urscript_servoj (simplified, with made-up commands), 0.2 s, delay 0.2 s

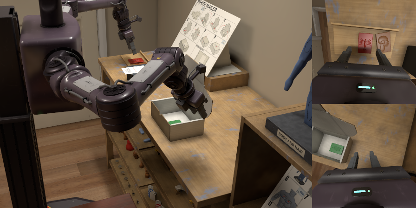R joints 110 71 -101 126 -62 -7 117, 501 -205 173, 51 25 -82, 46 -89 1, 34. L joints 107 84 -110 60 -73 8 72, 447 675 82, 28 2 -96, 8 -100 0, 74. Torso joints 616. Base. Camera 62 -1281 829, 23 85 -48, 97 -25 1
right: servoj([1.9235, 1.2463, -1.7674, 2.2038, -1.0808, -0.1238, 2.0464])
right: rq_move(177)
left: servoj([1.8748, 1.4694, -1.9261, 1.0481, -1.2704, 0.1458, 1.2494])
left: rq_move(83)
set_torso([0.616])
set_base([0.000, 0.000, 0.0000])

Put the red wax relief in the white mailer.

left: servoj([1.7549, 1.4245, -1.9583, 1.0260, -1.1367, 0.2065, 1.3124])
left: rq_move(97)
set_base([0.000, 0.000, 0.0002])
